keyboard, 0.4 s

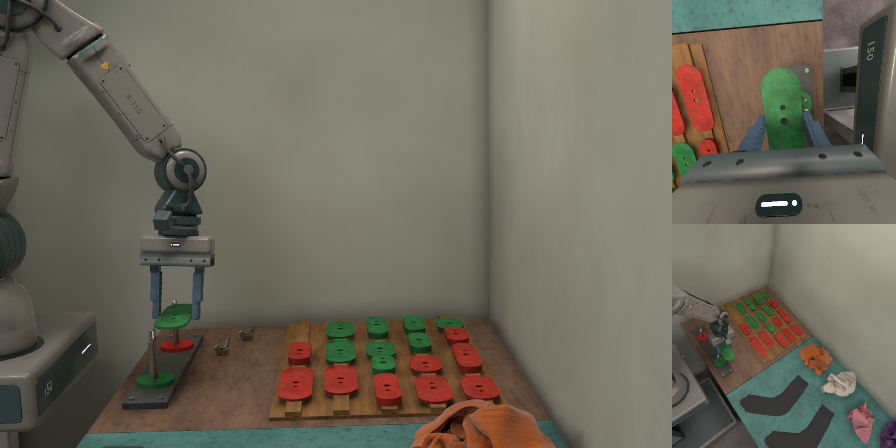R -265 349 1351, -6 98 -17, -100 -6 1, 51. Base. Camera 478, -1 16 99, 100 3 0

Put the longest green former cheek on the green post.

> a33 f7 s1 x10
